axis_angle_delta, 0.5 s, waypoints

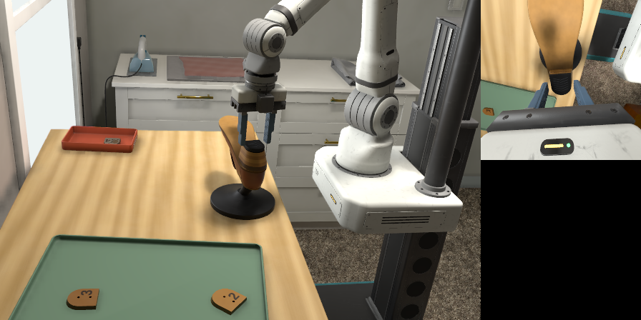R 409 191 190, 1 -1 -100, -98 -22 -1, 50. Base. Camera 637 1257 653, -17 -89 -43, -99 15 7

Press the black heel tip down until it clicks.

position: 0.0 0.0 0.2; rotation: -0.31 0.57 0.76 0.1; gripper: 2.3
base: 0.0 0.0 0.0
